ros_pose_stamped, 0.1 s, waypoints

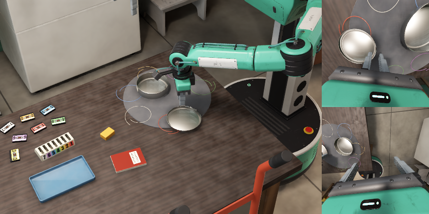R 639 -227 257, 0 0 -100, 0 -100 0, 110. L 652 133 46, -1 0 -100, -50 -87 0, 22. Camera 1527 1211 1393, -42 -57 -71, -80 60 -2
right_pose: {position: {x: 0.6388, y: -0.2267, z: 0.2571}, orientation: {x: 1.000, y: 0.000, z: -0.001, w: 0.000}}
right_gripper: {position: 0.1100}
left_pose: {position: {x: 0.6522, y: 0.1333, z: 0.0464}, orientation: {x: -0.966, y: 0.258, z: 0.005, w: 0.000}}
left_gripper: {position: 0.0215}

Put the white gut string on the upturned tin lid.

right_pose: {position: {x: 0.6391, y: -0.2262, z: 0.2571}, orientation: {x: 1.000, y: 0.000, z: -0.001, w: 0.000}}
left_pose: {position: {x: 0.6518, y: 0.1311, z: 0.0393}, orientation: {x: -0.966, y: 0.258, z: 0.003, w: 0.003}}
